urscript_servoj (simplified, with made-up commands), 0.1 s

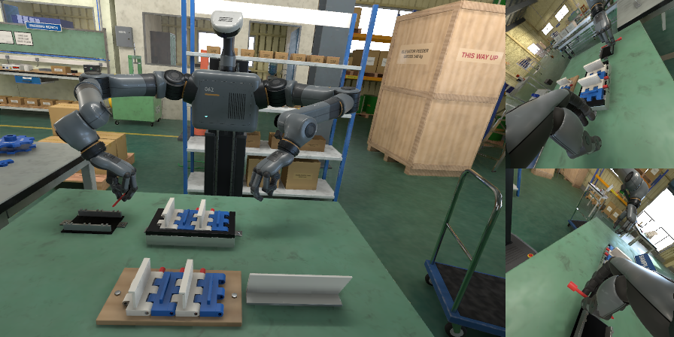R joints 57 75 -60 94 122 -67 -70, 556 -266 65, 1 -1 -100, -1 100 -1, 1, tips 17 36 123, 24 54 125, 6 54 124, -13 42 57. L joints 64 76 -69 117 88 -43 0, 565 149 100, 0 0 -100, -58 81 1, 29, tips 17 -24 123, 26 -70 125, 6 -69 125, -13 -40 66. Torso joints 643. Base. Camera 1299 60 458, -93 6 -36, 4 100 8
right: servoj([0.9873, 1.3130, -1.0394, 1.6323, 2.1294, -1.1691, -1.2206])
right: rq_move(252)
right: set_thumb([0.017, 0.036, 0.123])
right: set_index([0.024, 0.054, 0.125])
right: set_middle([0.006, 0.054, 0.124])
right: set_ring([-0.013, 0.042, 0.057])
left: servoj([1.1230, 1.3308, -1.2104, 2.0372, 1.5298, -0.7592, -0.0002])
left: rq_move(177)
left: set_thumb([0.017, -0.024, 0.123])
left: set_index([0.026, -0.070, 0.125])
left: set_middle([0.006, -0.069, 0.125])
left: set_ring([-0.013, -0.040, 0.066])
set_torso([0.643])
set_base([0.000, 0.000, 0.0000])

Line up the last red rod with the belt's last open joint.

right: servoj([0.9770, 1.3275, -1.0459, 1.8102, 2.0702, -1.0665, -1.0784])
right: rq_move(255)
right: set_thumb([0.018, 0.046, 0.120])
right: set_index([0.024, 0.048, 0.123])
right: set_middle([0.006, 0.049, 0.122])
right: set_ring([-0.013, 0.041, 0.057])
left: servoj([1.1228, 1.3315, -1.2106, 2.0380, 1.5287, -0.7585, 0.0005])
left: set_thumb([0.017, -0.023, 0.124])
set_base([0.000, 0.000, 0.0005])
